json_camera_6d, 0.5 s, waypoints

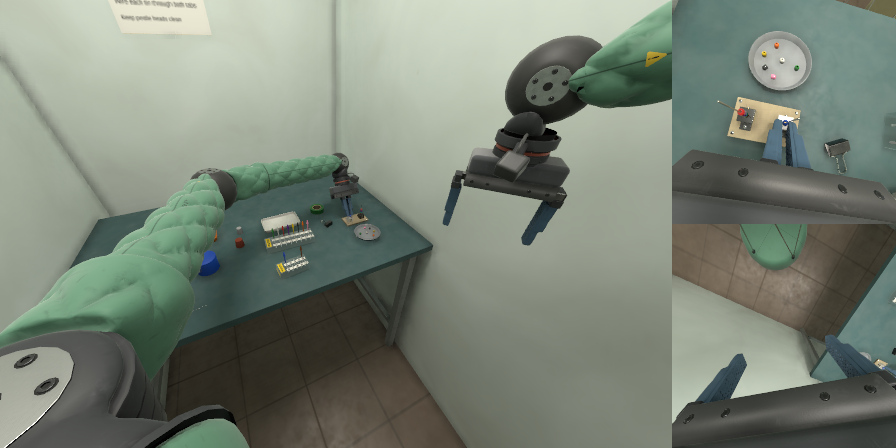R 253 4 399, 0 81 59, -89 -26 36, 110. L 54 -46 996, 22 96 15, -90 26 -34, 7. Camera 1389, 0 -81 -59
{"right": {"position": [0.253, 0.004, 0.399], "rotation": [-0.448, 0.526, -0.723, -0.894, -0.260, 0.364], "gripper": 0.110}, "left": {"position": [0.054, -0.046, 0.996], "rotation": [0.366, 0.057, -0.929, -0.904, 0.257, -0.341], "gripper": 0.007}}

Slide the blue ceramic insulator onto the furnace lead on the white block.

{"right": {"position": [0.253, 0.004, 0.398], "rotation": [-0.448, 0.527, -0.722, -0.894, -0.261, 0.364], "gripper": 0.110}, "left": {"position": [0.054, -0.045, 0.995], "rotation": [0.366, 0.053, -0.929, -0.904, 0.255, -0.342], "gripper": 0.022}}
